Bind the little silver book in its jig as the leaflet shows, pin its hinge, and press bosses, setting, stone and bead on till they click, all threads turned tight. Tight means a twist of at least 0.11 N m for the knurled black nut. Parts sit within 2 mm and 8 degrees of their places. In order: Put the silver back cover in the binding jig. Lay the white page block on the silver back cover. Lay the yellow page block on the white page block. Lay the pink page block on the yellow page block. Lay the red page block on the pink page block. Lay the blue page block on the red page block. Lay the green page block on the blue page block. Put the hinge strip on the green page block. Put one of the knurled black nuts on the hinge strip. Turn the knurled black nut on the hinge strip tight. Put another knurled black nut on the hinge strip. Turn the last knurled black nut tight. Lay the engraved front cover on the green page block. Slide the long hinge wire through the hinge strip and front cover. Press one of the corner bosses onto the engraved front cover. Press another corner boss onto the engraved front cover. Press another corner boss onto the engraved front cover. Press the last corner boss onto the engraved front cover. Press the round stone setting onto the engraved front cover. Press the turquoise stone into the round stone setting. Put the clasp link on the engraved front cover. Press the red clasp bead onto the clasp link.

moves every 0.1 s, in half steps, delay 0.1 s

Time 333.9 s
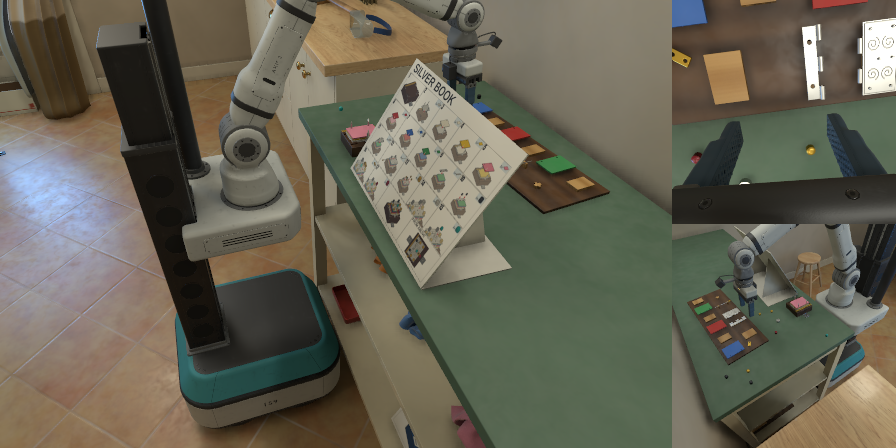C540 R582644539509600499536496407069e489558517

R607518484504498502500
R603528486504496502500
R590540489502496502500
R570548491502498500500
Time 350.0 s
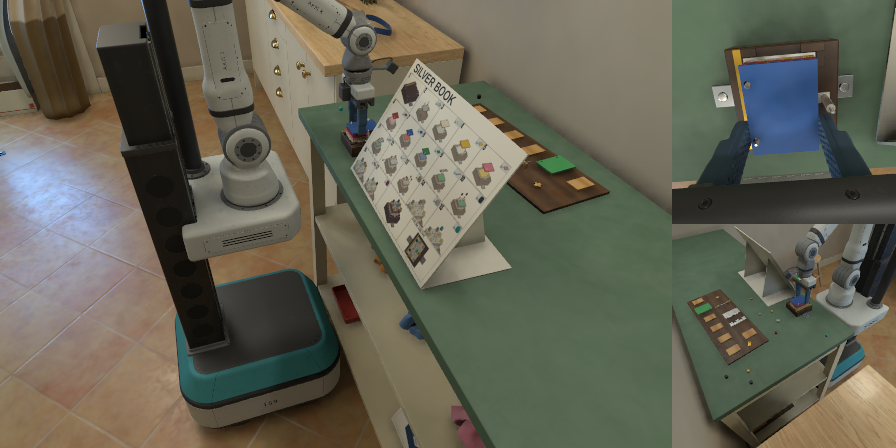C540 R512653528501600501532500405055e436547502

hold
R500500498
hold
R500502500
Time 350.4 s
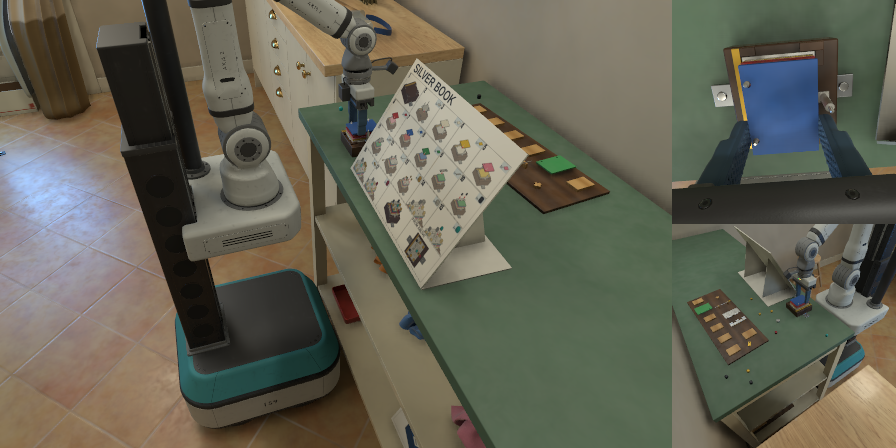C540 R512653528501600501532500405055e436547502

hold
hold
hold
R500504500
R500508500498500500511
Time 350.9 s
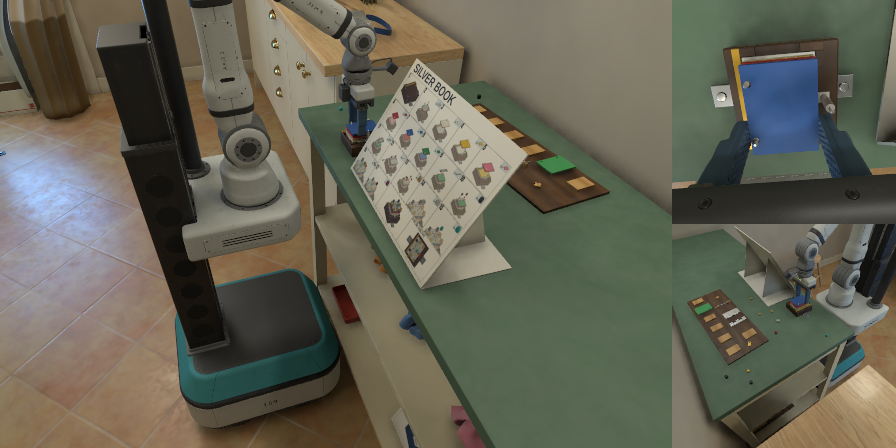C540 R512653528501600501532500405055e436547502

hold
hold
hold
R502496500
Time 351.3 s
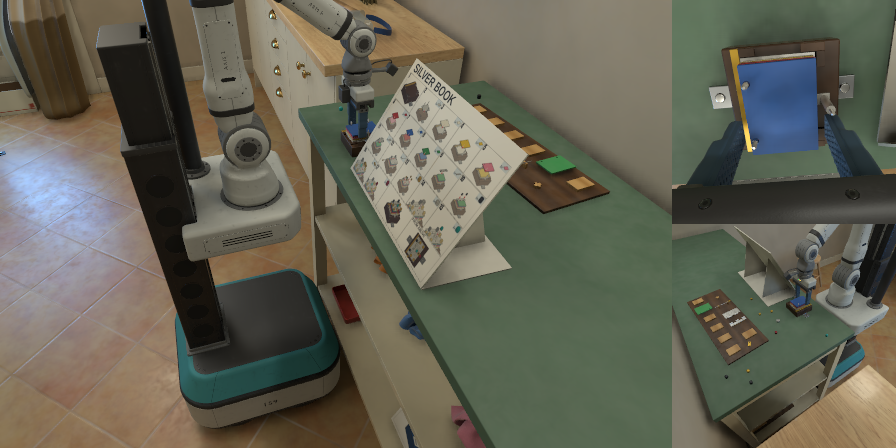C540 R512654528501600500532500405066e437546503

R500480500
R504462500
R520456509498502500500
R541464520494502500500
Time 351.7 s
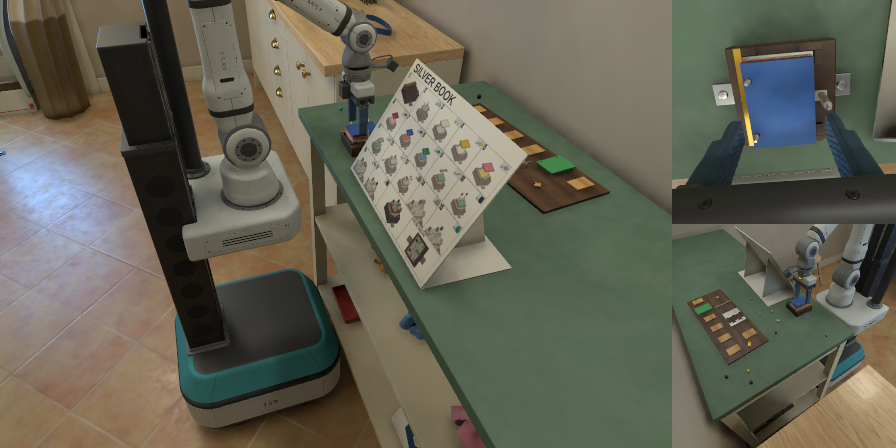C540 R512650528501600500532500405066e435547502

R571478533490502498500
R591488541488502498503
R605494542488502498500
R607494534488502498500
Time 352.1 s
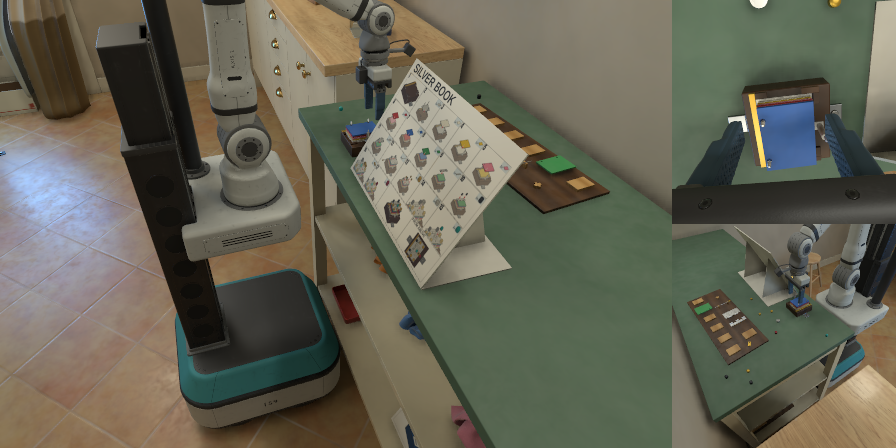C540 R525645534502600494530493405066e447546506

R609488520490502496500
R610482506494500496500
R610476490496500494500
R607470476
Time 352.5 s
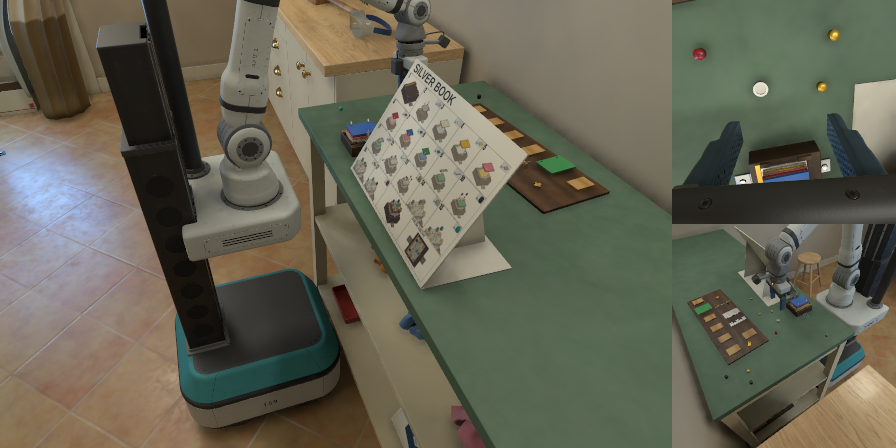C540 R548642539504599486529486405069e467550514

R603468466502500494500
R602470460504500494500
R600476454504500492500
R602484452504498492500
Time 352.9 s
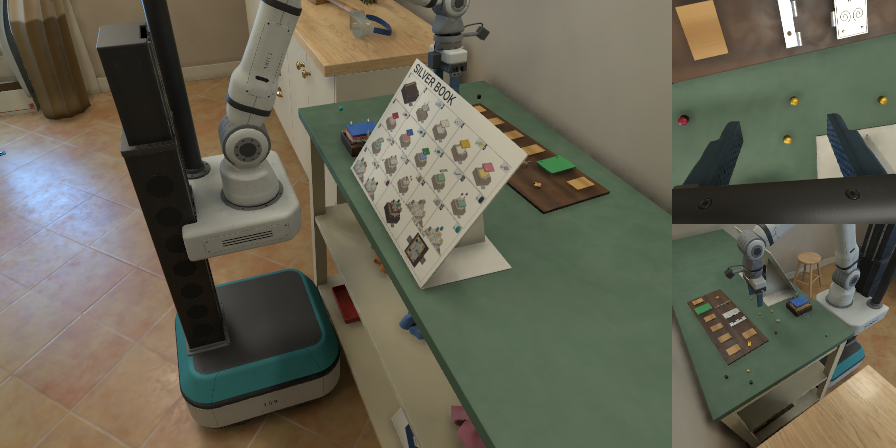C540 R570636533507599487528486405069e481554515

R600496448506496492500
R598508444508496492500
R596518441510496490500
R594526441510494488500
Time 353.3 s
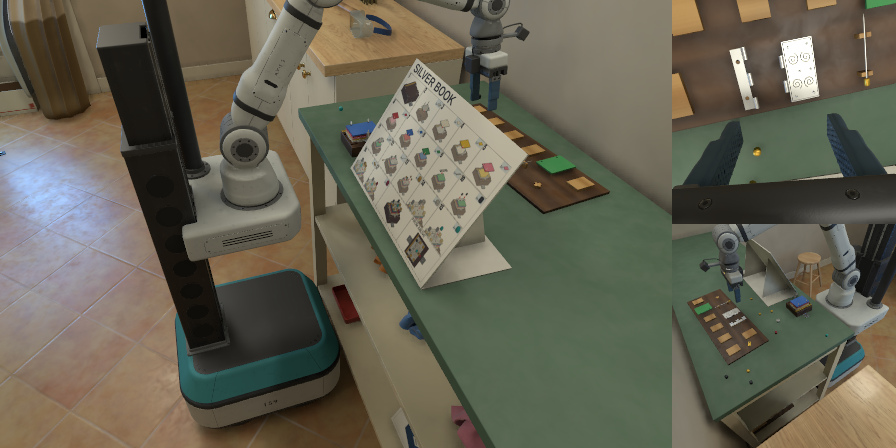C540 R592634522512599492530489405069e495561513

R590534441510492488500
R586540441510492490500
R584544441512492490500
R582546443512492488500
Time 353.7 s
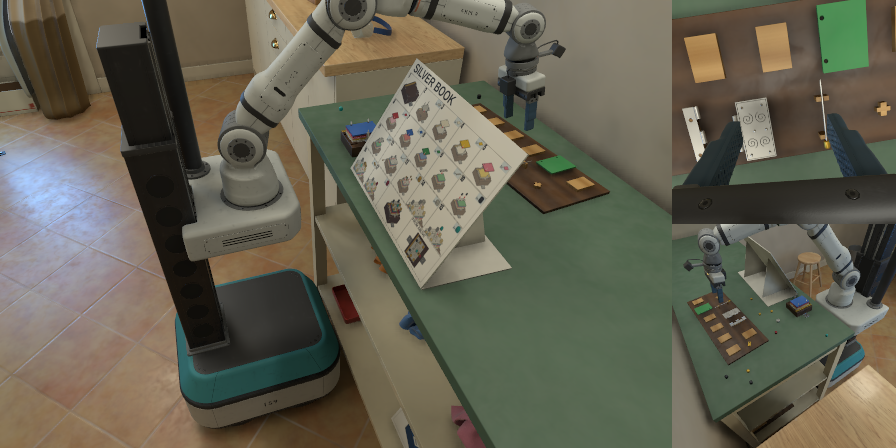C540 R611641510518598501534495406069e509571506

R572546451510494490500
R557544460508494492500
R537536475
R516524487502498496500
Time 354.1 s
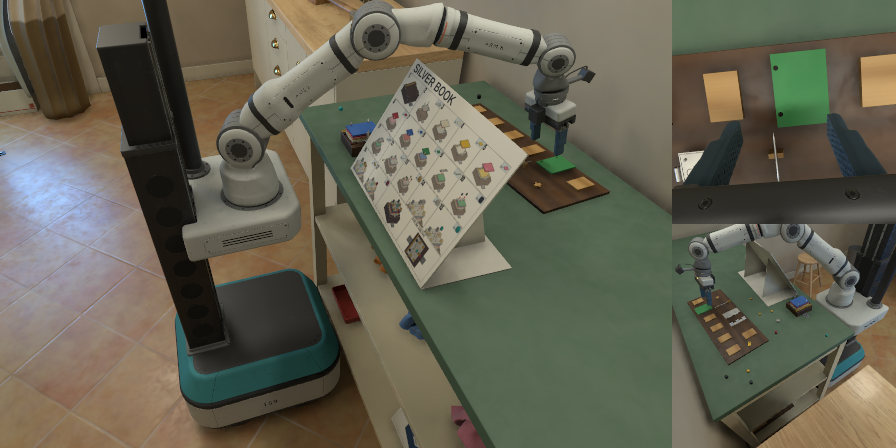C540 R627650500524597510539500408069e521583499

R506512498
R500506500
R500504500
hold
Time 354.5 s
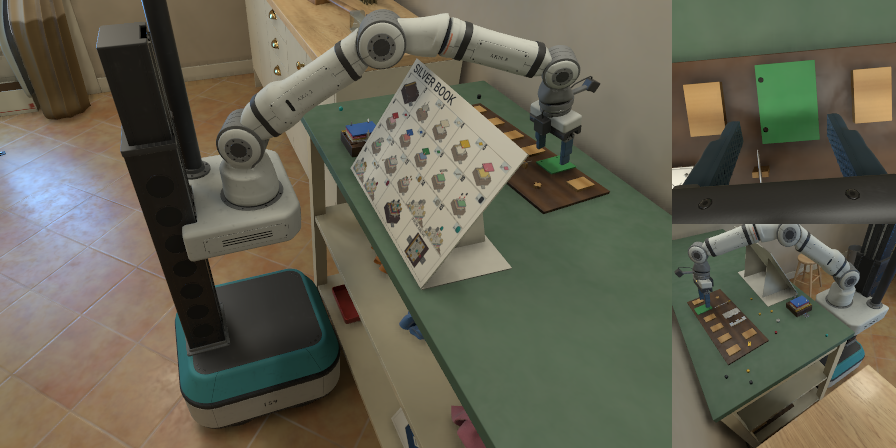C540 R629654498525596511539500408069e523586498

hold
R502512496500500500497
R504526494
R504532494
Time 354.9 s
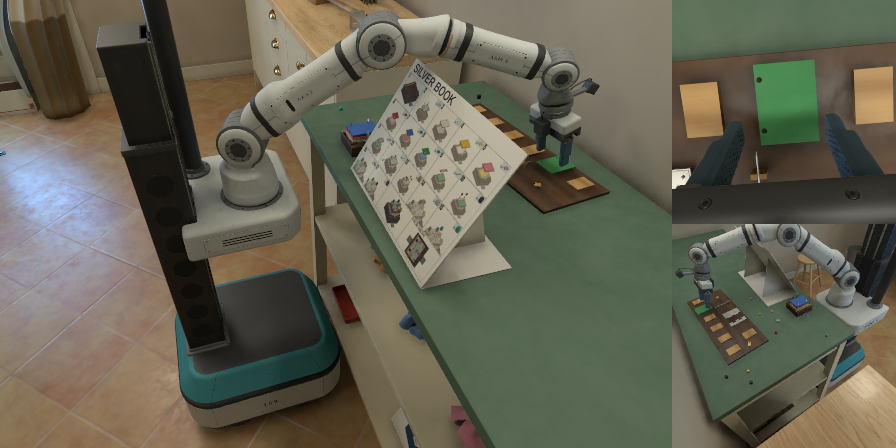C540 R629656498525596511539500408066e523586498

R502526498
R500514500
R500508500
hold
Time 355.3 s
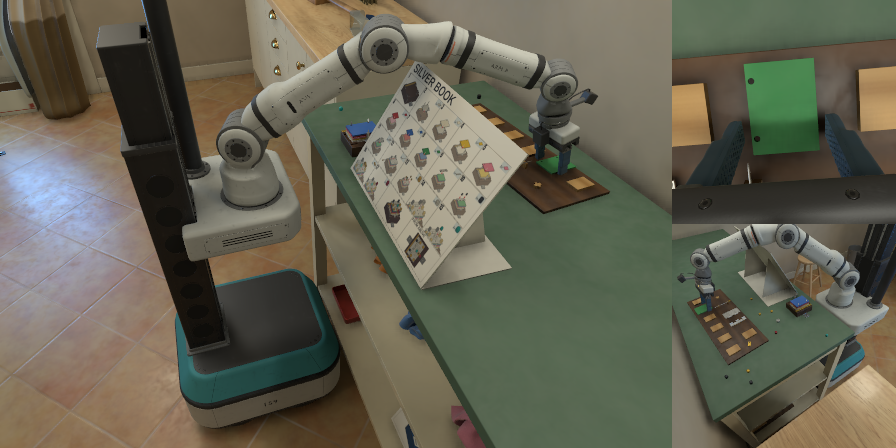C540 R630661497525596511539500408066e524588498

R500500500
hold
hold
R500500500500500500480
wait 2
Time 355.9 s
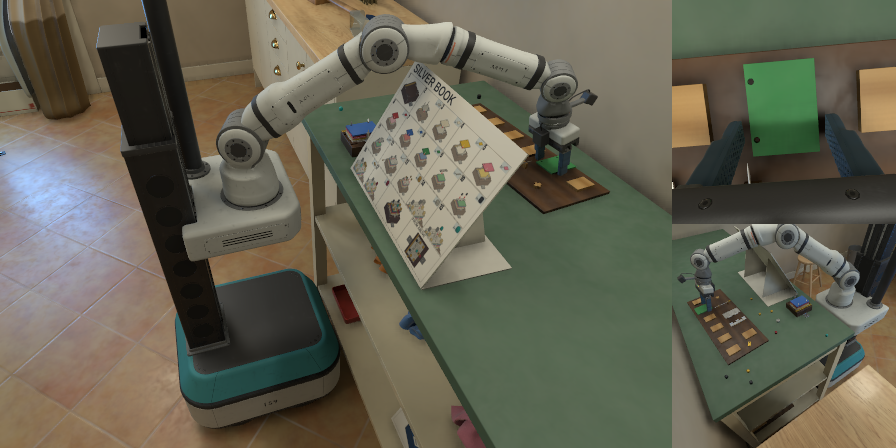C540 R630661497525596511539500408063e524588498

hold
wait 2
R498496500
R498480502
R492460506498500500500
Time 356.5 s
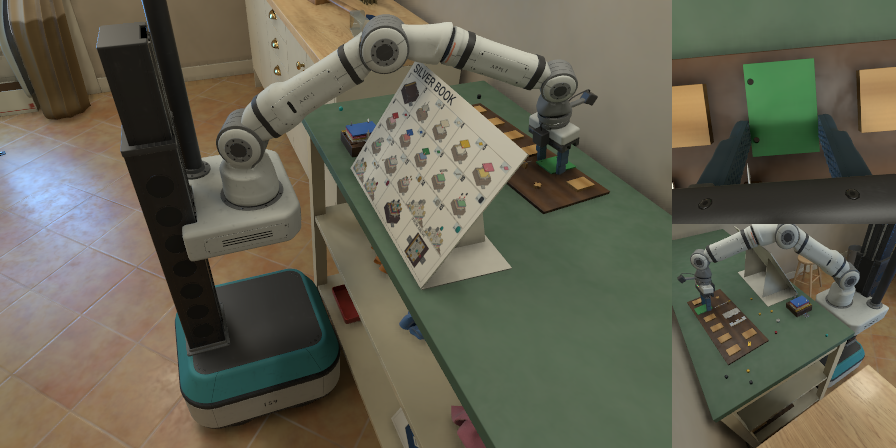C540 R630661497525596511539500408055e524588498

R473444521496504500500
R453436538492506502500
R436434552490508502500
R428438557488508504500
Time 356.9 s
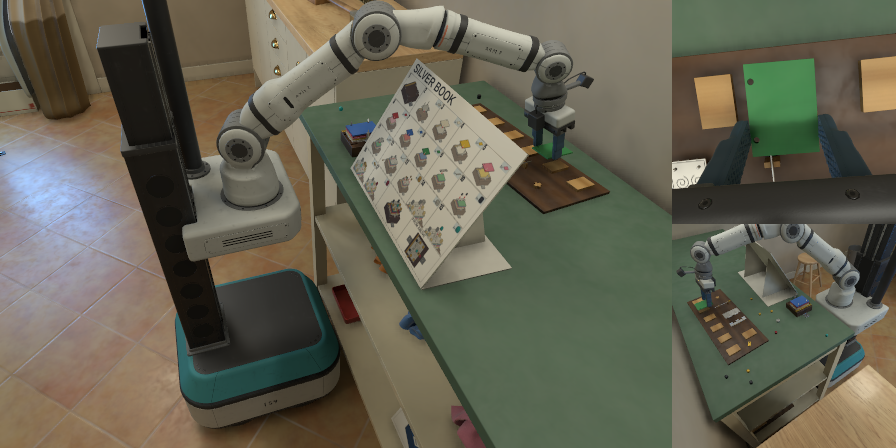C540 R625651501525596507537497407055e518580501

R424440561488508504500
R422444563488508504500
R418450561488508504500
R414456561490508504500
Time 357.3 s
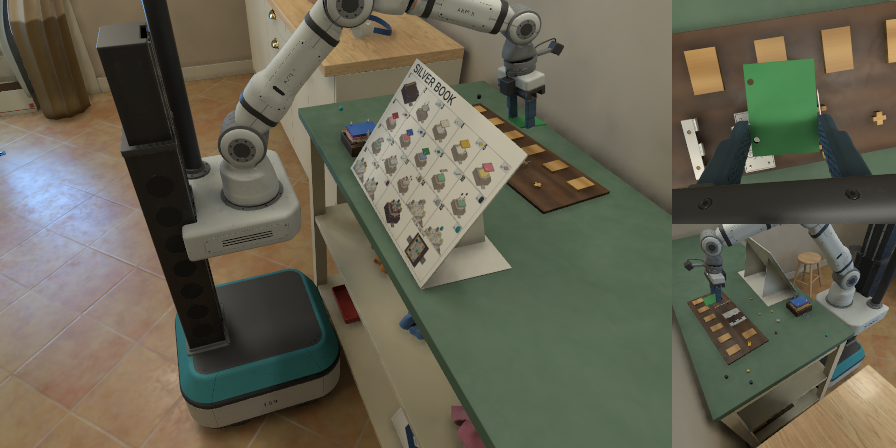C540 R609638514524597497531489406055e504567509

R408464559492508502500
R404474557492506502500
R400484552492504500500
R398492550494504500500
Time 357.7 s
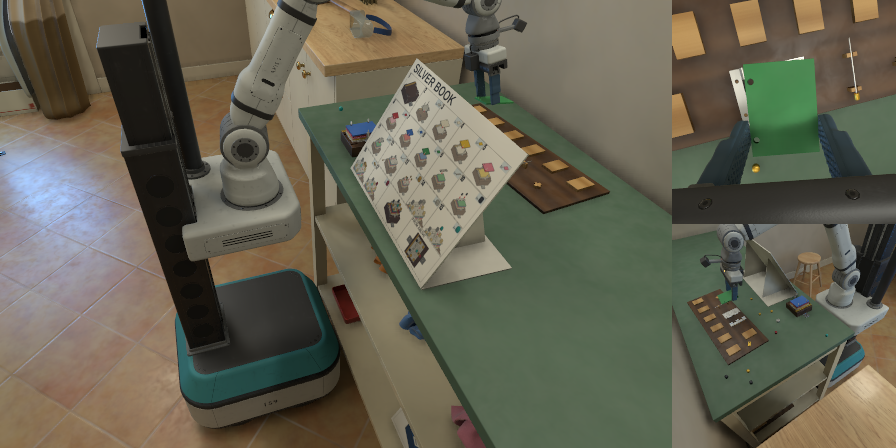C540 R589631526523597489526483405055e487557514

R394500546496502500500
R394506542498502500500
R395514538500500498500
R393518532500500498500
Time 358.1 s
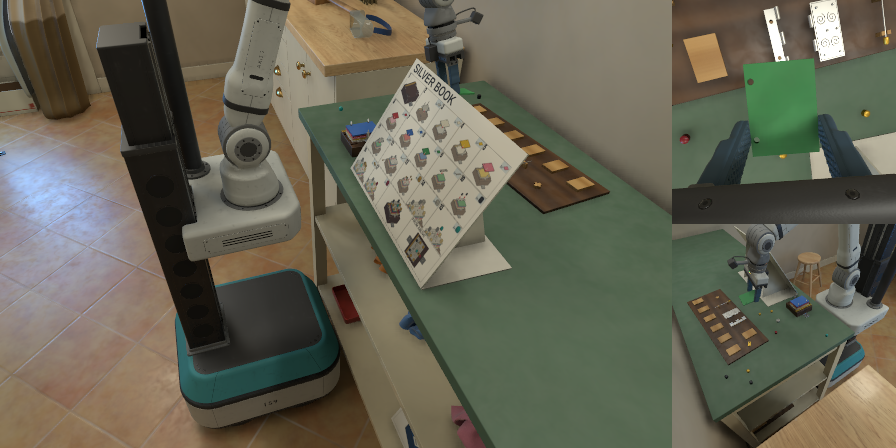C540 R567631535524596485524479405055e470550514

R389520526502500498500
R389518520504500498500
R388518508508498498500
R388516492512496498500
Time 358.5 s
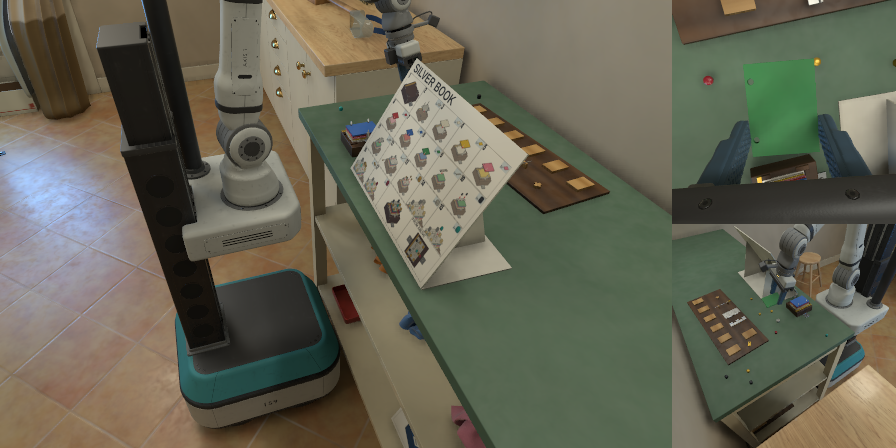C540 R544635541526595485523479405055e452547509

R395514470518494501500
R404514452522492503500
R418518445522492503500
R434520452518494503500
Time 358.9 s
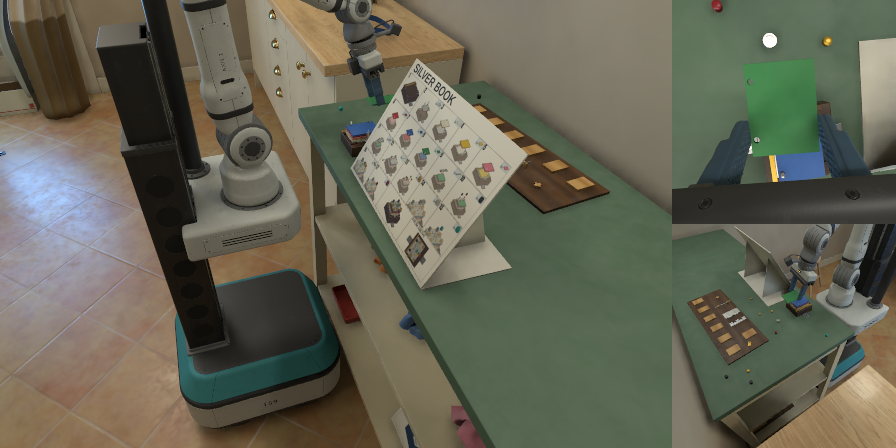C540 R522638535527596498527490404055e430547498

R457522468512496502500
R479522483
R492516492
R498508496
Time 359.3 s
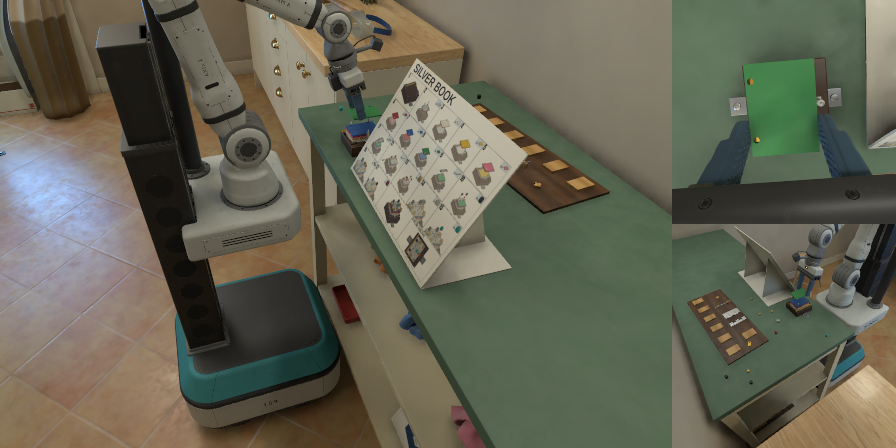C540 R512643528526596508531500405055e417550495

hold
hold
hold
R500514502500498500500
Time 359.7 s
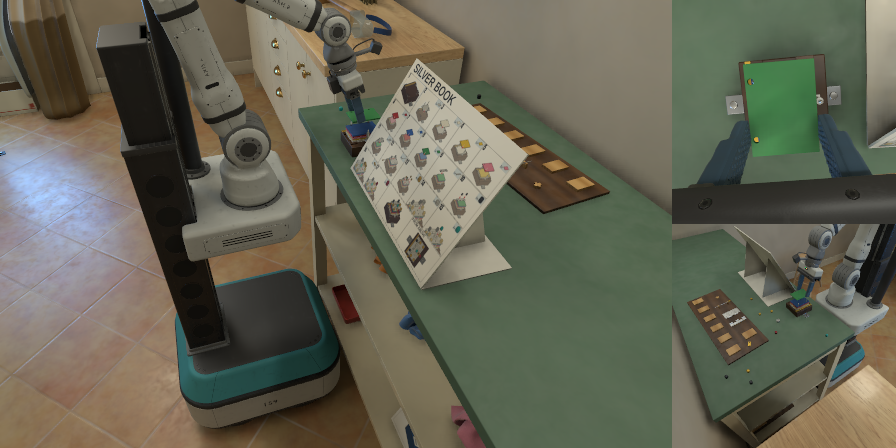C540 R512644528526596508531500405055e417550495

R500530502
R500534502
R500528500
R500520500
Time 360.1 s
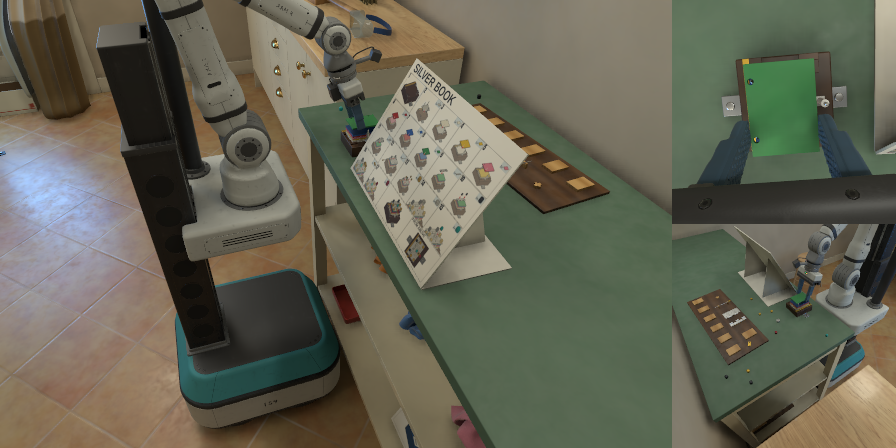C540 R512650528526596508531500405055e419549496

R500516500
R500510500
hold
hold
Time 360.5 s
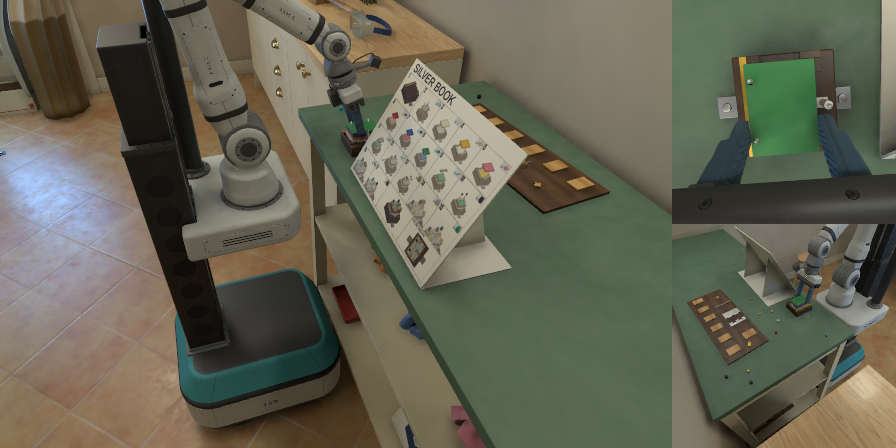C540 R512653528526596508531500405055e421549497

hold
R500500500
R500502500500500500511
hold
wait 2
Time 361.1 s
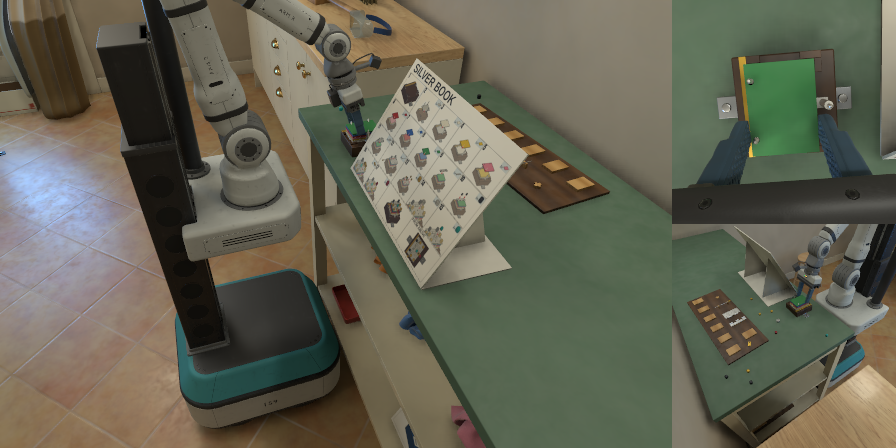C540 R512653528526596508531500405060e422549497

hold
hold
R500496500
R500478500
R506460502500504500507
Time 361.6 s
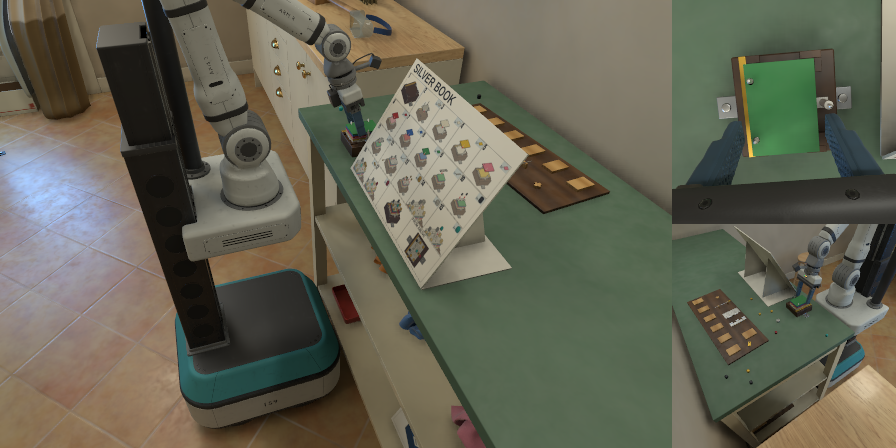C540 R512653528526596508531500405066e422549497

R523460517496516500500
R549470536494530502517
R572484551490544504500
R586494555490554506507
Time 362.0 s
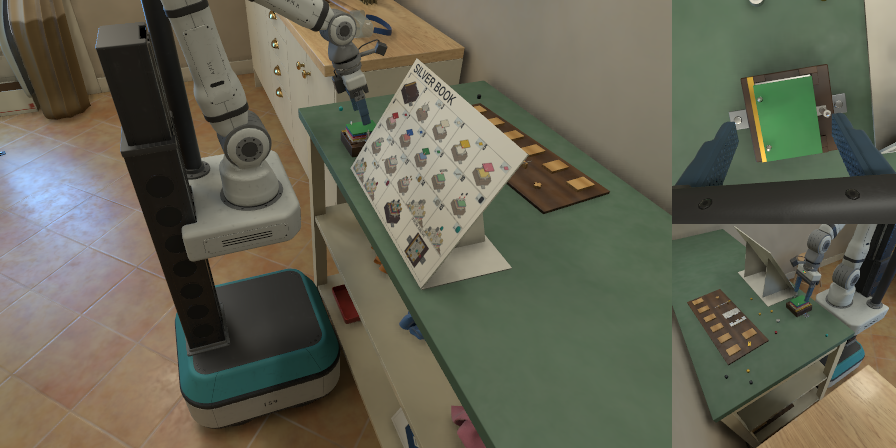C540 R517645532526597503520498402082e425548497

R598494546492558508500
R605488530498558510500
R608480510502556510500
R608476498506552508500
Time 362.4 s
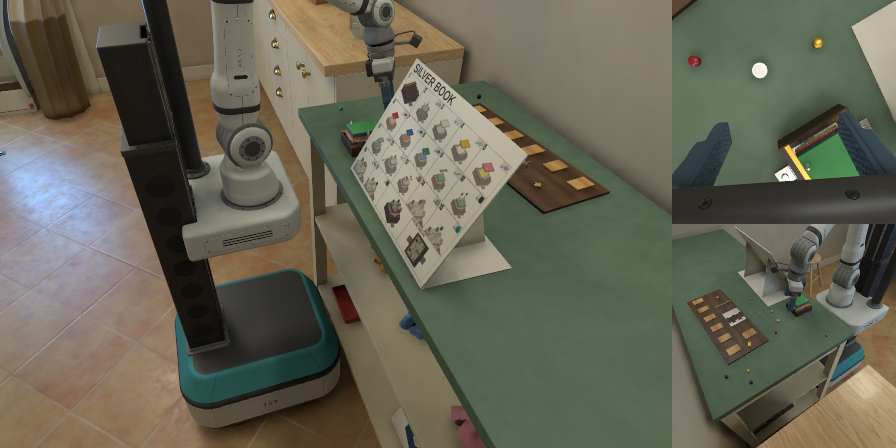C540 R536643541518598488480491402089e452547509

R608484490508552506500
R609496486510552506500
R609512484512552506500
R607526484512554504500
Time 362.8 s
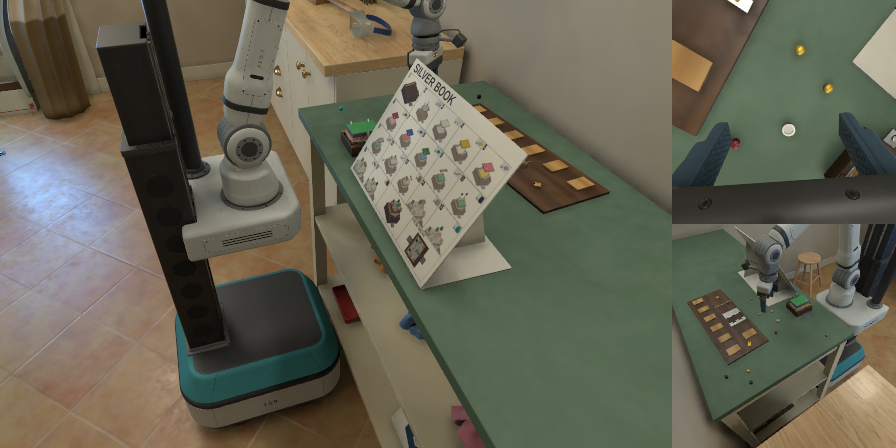C540 R559639540506599488445493417089e474552516

R603540484512554500500
R599550484512550500500
R587554485510544498500
R570554489508536498500
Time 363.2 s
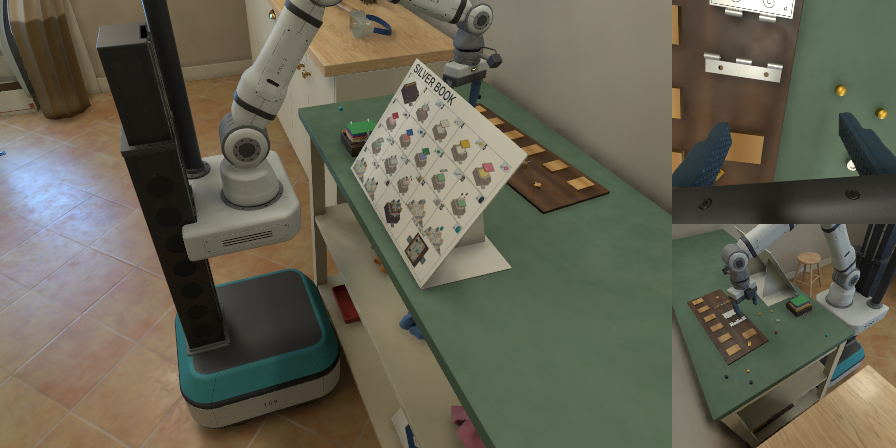C540 R581647537500600496418497443089e496562518

R544542494506524498500
R522530497502512498500
R508516500
R502508500500500498500
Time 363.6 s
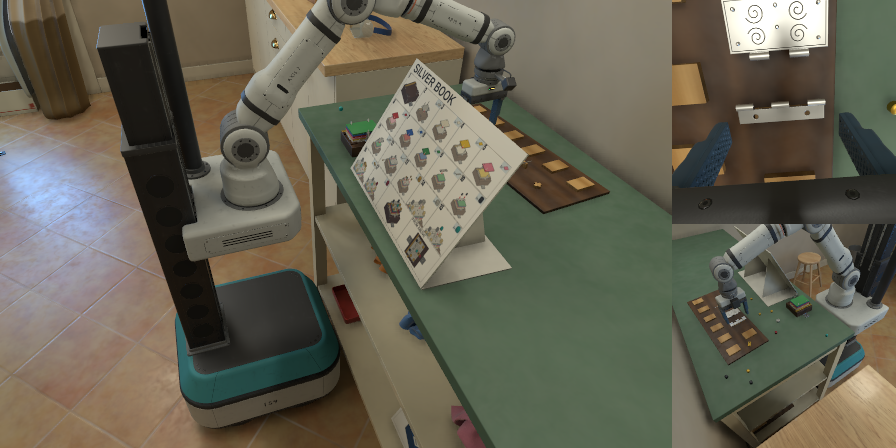C540 R592656535499600500408499460089e506570517

hold
hold
hold
hold
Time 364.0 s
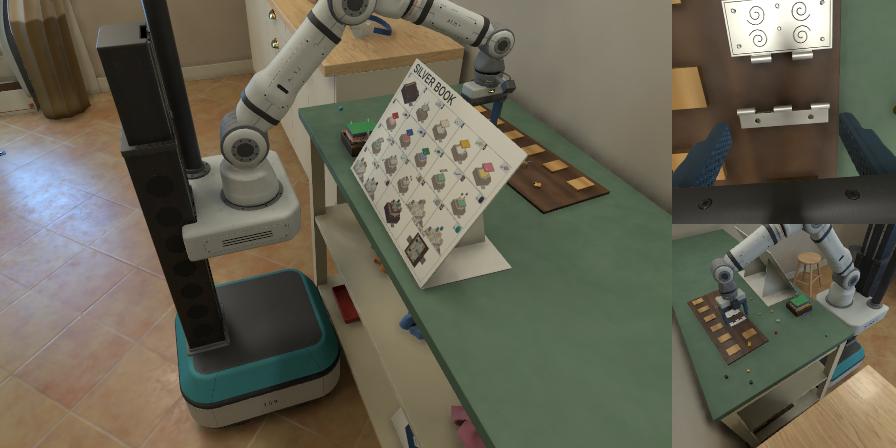C540 R593657535500600500408500460089e507570517

R500516496
R502530492500502500500
R502528494
R502514498
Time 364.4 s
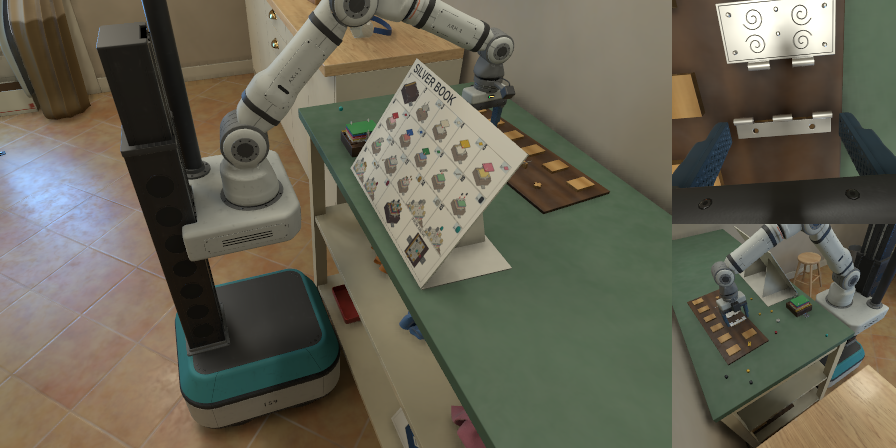C540 R593661534500600500408500461089e508571517

R500504500
hold
hold
hold
hold
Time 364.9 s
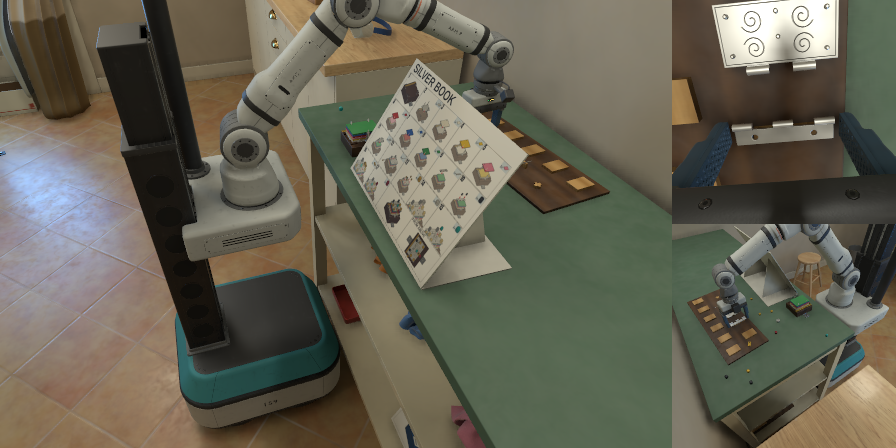C540 R593662534500600500408500461089e508571517

R500500500500500500483
hold
hold
hold
R498496500
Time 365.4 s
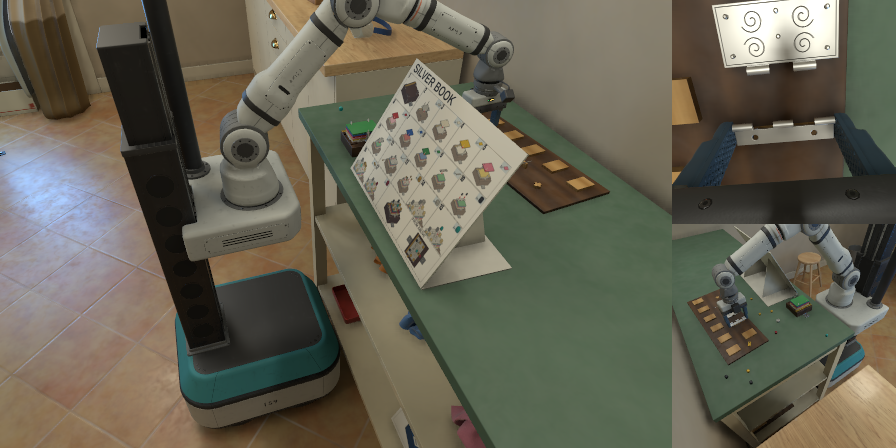C540 R593662534500600500408500461080e508571517

R496478500
R490456502
R466438509498502500500
R437432514498504500500
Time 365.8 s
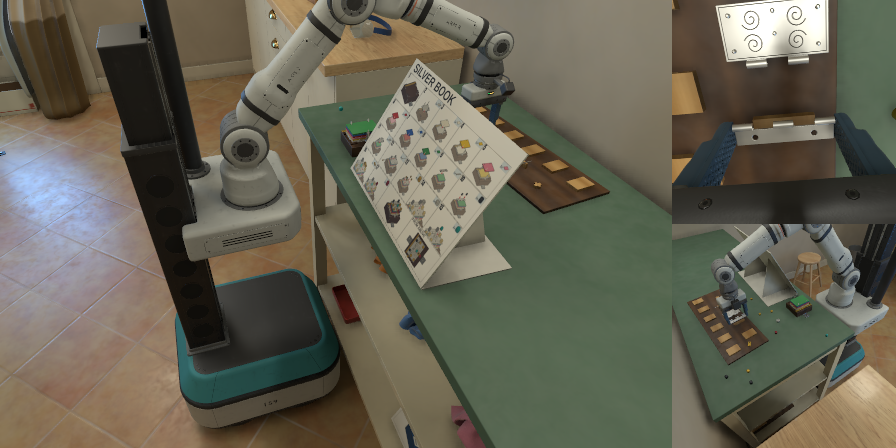C540 R591657534500600500408500461080e506570517

R413434517496504500500
R401446518496506502500
R393464520496506502500
R387480518496506502500
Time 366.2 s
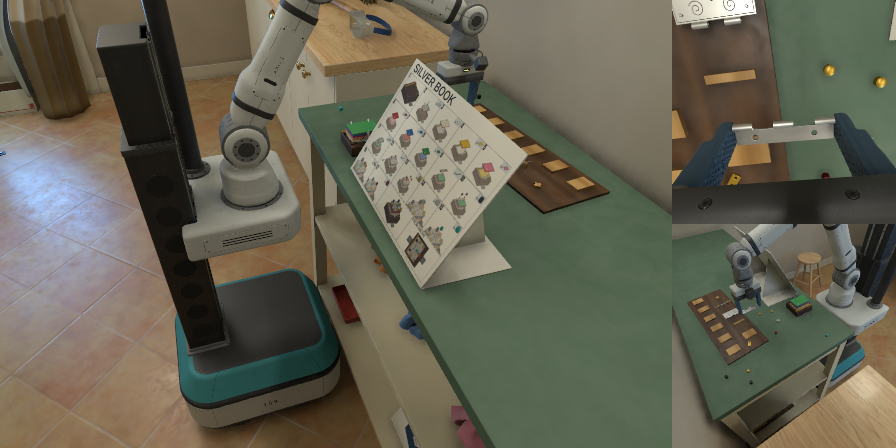C540 R573644538500600497406499465080e490559517

R383496512
R386508508498504502500
R386508500500504502500
R384500492504502500500
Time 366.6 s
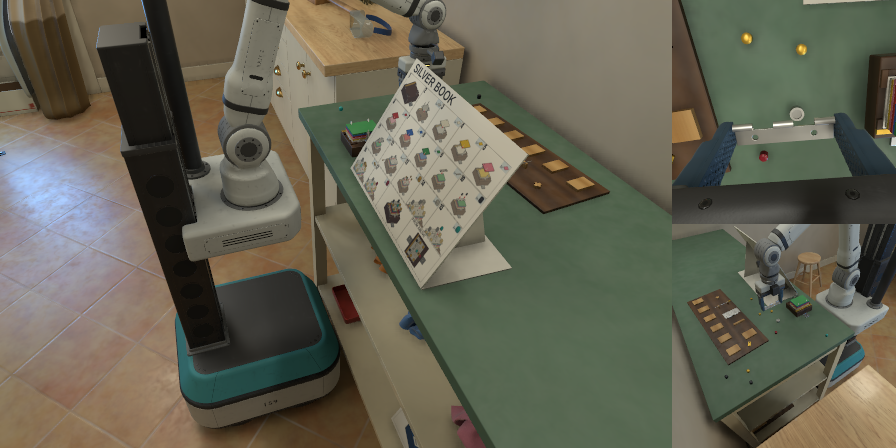C540 R549644540500600495405498468080e471551514

R385492484506502500500
R387490480
R399494480504500502500
R415502483504500502500
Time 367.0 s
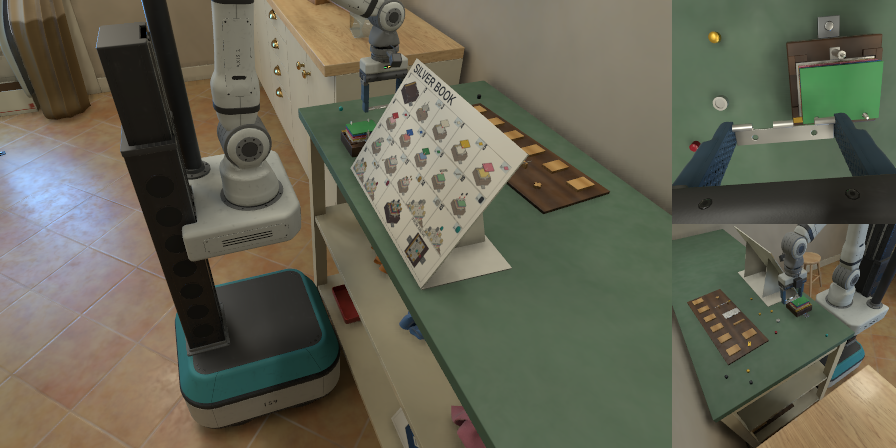C540 R525643536500600498405500469080e449546507

R442510488504500502500
R468516495
R488514498
R498508498500500500500
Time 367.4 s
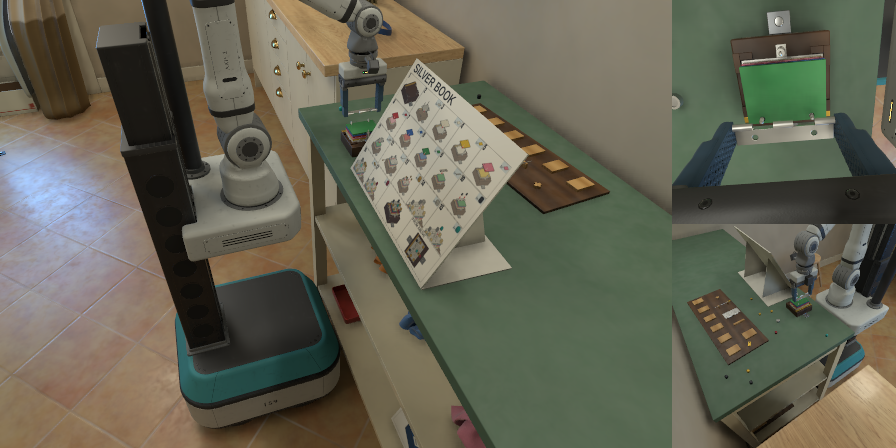C540 R514646534500600500405500469080e438546502

hold
hold
hold
R500512502
R498524502498498498500
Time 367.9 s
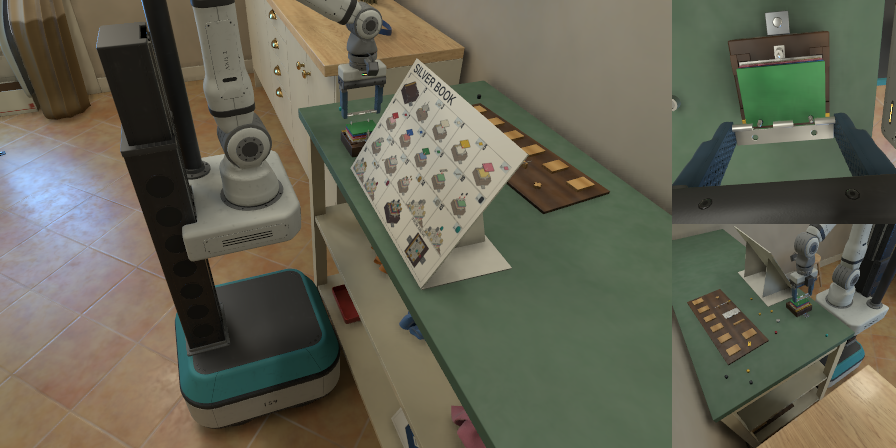C540 R514646534500600500405500469080e438546502

R498526500
R498522500498500500500
R500516500
R502512502
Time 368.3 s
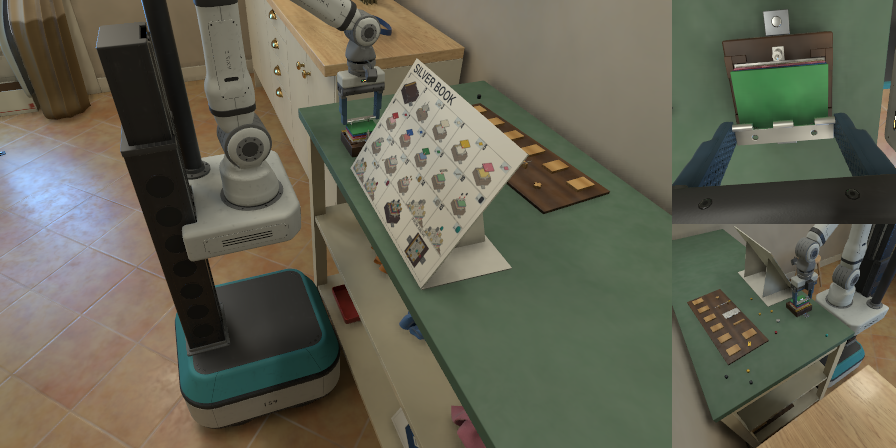C540 R514651534500600499405500468080e440546503

R500508502
hold
hold
hold
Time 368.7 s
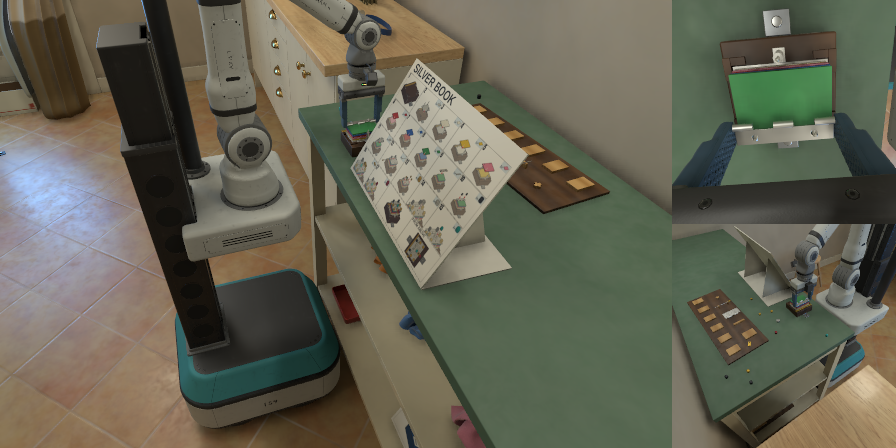C540 R514653534500600498405500469080e441546504

R498500500500500500510
R498500500500500500509
hold
hold
R502490500
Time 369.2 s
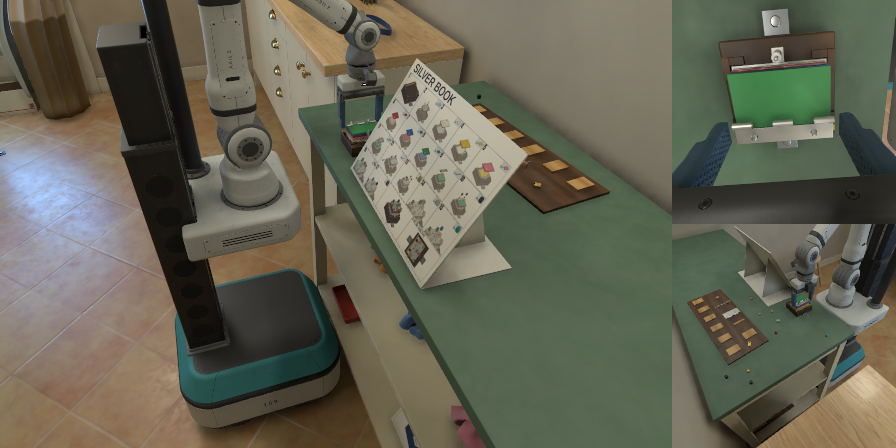C540 R514653534500600498405500469089e441546504

R502472500
R514462511500492500489
R537462527498482500500
R563474542496472500479
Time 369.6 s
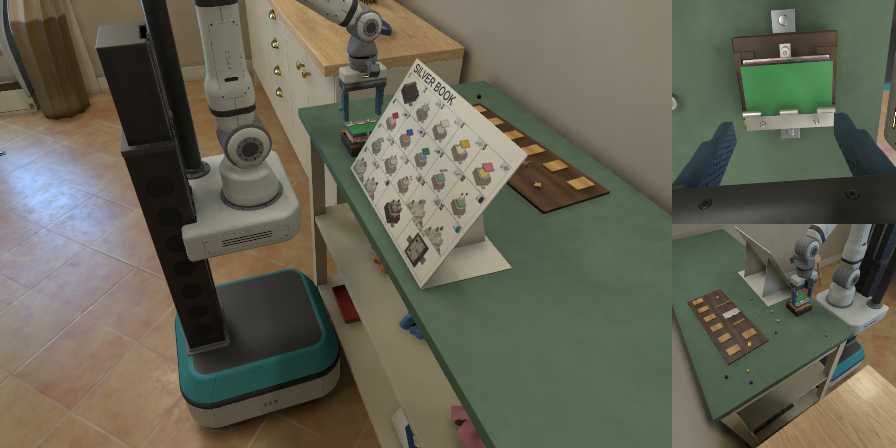C540 R516647536501600498406500465078e440546503

R580484555496464498500
R590492561496460498475
R592494565496460498500
R594494565496460496484
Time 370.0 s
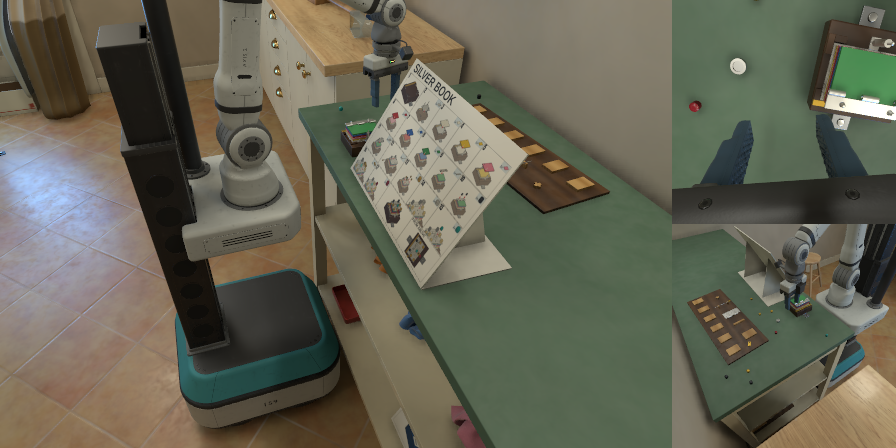C540 R533644547502600495419499442047e454547510

R592488563496458494500
R592484561498458496494
R592480563498460496500
R590476563498460496500
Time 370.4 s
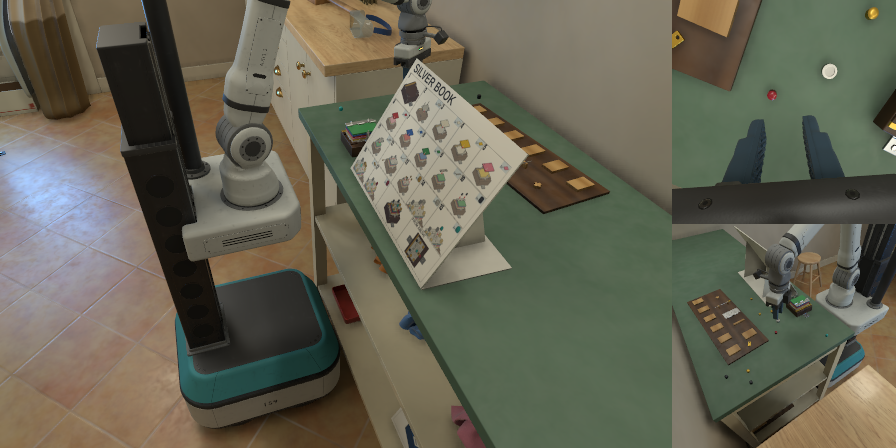C540 R552641561506600495440499420030e471551520

R590474563498460494500
R592480563498460494500
R592492563498460494500
R592506565498458494500
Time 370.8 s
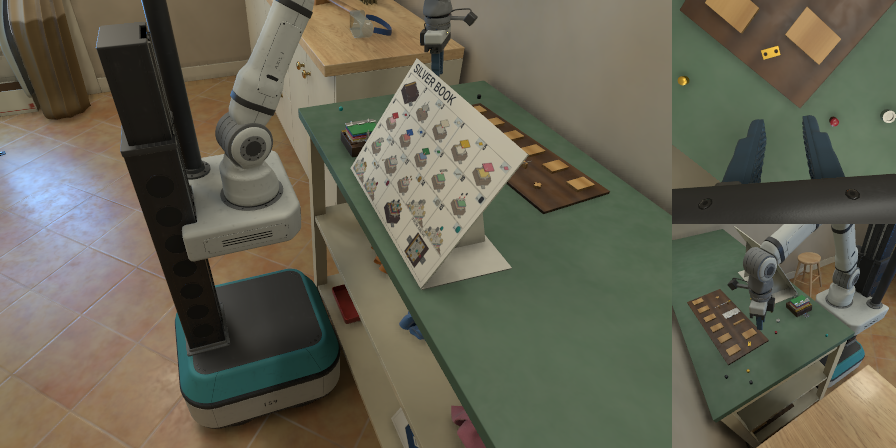C540 R571636575511599496466500406030e485559529

R590518563500458494500
R588532563500458494500
R586542561500458494500
R582552559500458494500
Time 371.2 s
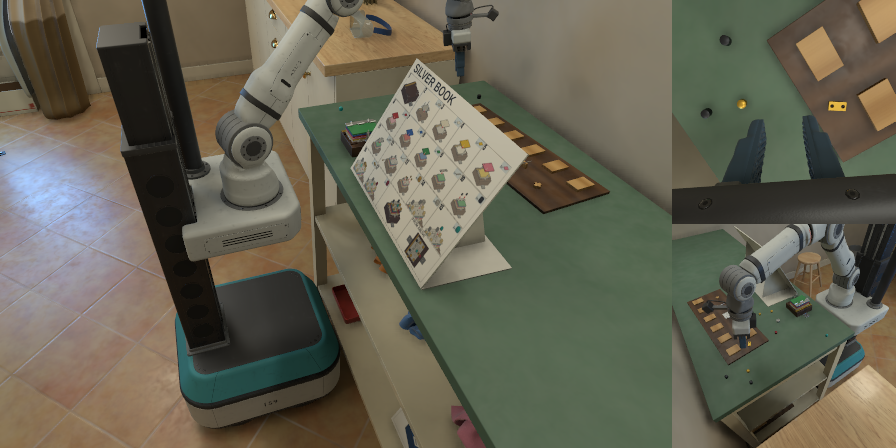C540 R590641588515599499496500400030e501572539

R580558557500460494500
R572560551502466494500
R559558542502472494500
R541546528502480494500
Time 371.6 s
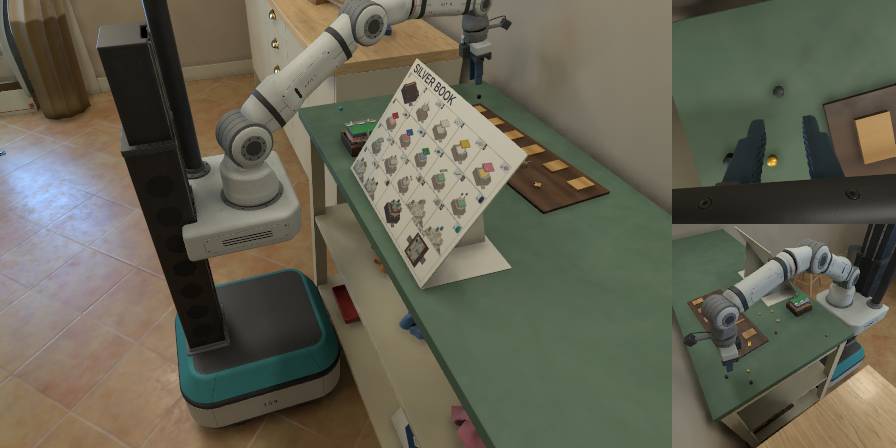C540 R606653600518598504523500403030e515592548

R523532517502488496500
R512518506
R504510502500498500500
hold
